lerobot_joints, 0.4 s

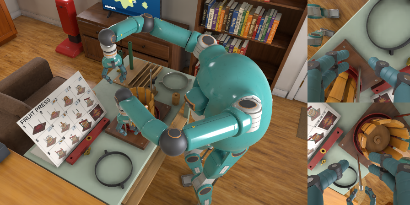R joints 106 55 -70 82 -74 103 47, 502 -168 319, -6 1 -100, -99 -10 6, 33, tips 0 -26 145, 12 25 147, -12 24 146. L joints 100 42 -78 90 -81 86 75, 471 52 180, -5 -1 -100, 99 11 -5, 32, tips 0 25 146, 12 -24 147, -12 -24 147. Torso joints 473. Base. Camera 510 799 1129, -14 -69 -71, -98 20 0
{"right_j1.pos": 106.5, "right_j2.pos": 55.4, "right_j3.pos": -69.5, "right_j4.pos": 82.1, "right_j5.pos": -73.9, "right_j6.pos": 103.4, "right_j7.pos": 46.7, "right_grip.pos": 26, "right_thumb_x.pos": 0.0, "right_thumb_y.pos": -25.6, "right_thumb_z.pos": 145.3, "right_index_x.pos": 11.5, "right_index_y.pos": 24.6, "right_index_z.pos": 146.9, "right_middle_x.pos": -11.5, "right_middle_y.pos": 24.3, "right_middle_z.pos": 146.3, "left_j1.pos": 100.2, "left_j2.pos": 42.2, "left_j3.pos": -78.4, "left_j4.pos": 90.1, "left_j5.pos": -80.8, "left_j6.pos": 86.1, "left_j7.pos": 75.0, "left_grip.pos": 26, "left_thumb_x.pos": 0.0, "left_thumb_y.pos": 25.4, "left_thumb_z.pos": 145.7, "left_index_x.pos": 11.5, "left_index_y.pos": -24.1, "left_index_z.pos": 146.6, "left_middle_x.pos": -11.5, "left_middle_y.pos": -24.1, "left_middle_z.pos": 146.6, "t1.pos": 473.3, "forward.pos": 0.0, "left.pos": 0.0, "turn_left.pos": 0.0}

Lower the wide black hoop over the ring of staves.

{"right_j1.pos": 106.5, "right_j2.pos": 55.7, "right_j3.pos": -69.5, "right_j4.pos": 82.5, "right_j5.pos": -73.8, "right_j6.pos": 103.5, "right_j7.pos": 46.9, "right_grip.pos": 26, "right_thumb_x.pos": 0.0, "right_thumb_y.pos": -25.2, "right_thumb_z.pos": 145.3, "right_index_x.pos": 11.5, "right_index_y.pos": 24.7, "right_index_z.pos": 146.9, "right_middle_x.pos": -11.5, "right_middle_y.pos": 23.9, "right_middle_z.pos": 146.2, "left_j1.pos": 100.4, "left_j2.pos": 42.0, "left_j3.pos": -78.4, "left_j4.pos": 90.4, "left_j5.pos": -81.0, "left_j6.pos": 86.1, "left_j7.pos": 75.5, "left_grip.pos": 26, "left_thumb_x.pos": 0.0, "left_thumb_y.pos": 25.6, "left_thumb_z.pos": 146.0, "left_index_x.pos": 11.5, "left_index_y.pos": -24.5, "left_index_z.pos": 146.7, "left_middle_x.pos": -11.5, "left_middle_y.pos": -24.5, "left_middle_z.pos": 146.7, "t1.pos": 473.3, "forward.pos": 59.3, "left.pos": 57.4, "turn_left.pos": 7.4}
